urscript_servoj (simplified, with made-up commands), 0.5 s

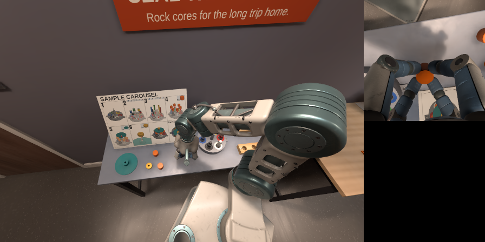R joints -18 -68 1 136 0 42 13, 233 314 78, 0 1 -100, 28 96 1, 22, tips 0 -20 156, 22 0 156, 0 20 157, -20 0 157. Torso joints 553. Base. Head 31 55. Camera 2 200 714, 49 29 -82, 51 -86 0
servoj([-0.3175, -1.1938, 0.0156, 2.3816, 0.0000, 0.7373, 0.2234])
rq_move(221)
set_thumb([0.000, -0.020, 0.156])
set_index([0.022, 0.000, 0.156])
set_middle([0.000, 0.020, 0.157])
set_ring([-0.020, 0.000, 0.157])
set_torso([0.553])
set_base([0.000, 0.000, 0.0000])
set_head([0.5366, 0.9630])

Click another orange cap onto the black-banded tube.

servoj([-0.1242, -1.0912, -0.1444, 2.3650, 0.0058, 0.9255, 0.1987])
rq_move(244)
set_thumb([0.000, 0.001, 0.145])
set_index([-0.011, 0.000, 0.135])
set_middle([0.000, -0.015, 0.134])
set_ring([0.014, 0.000, 0.135])
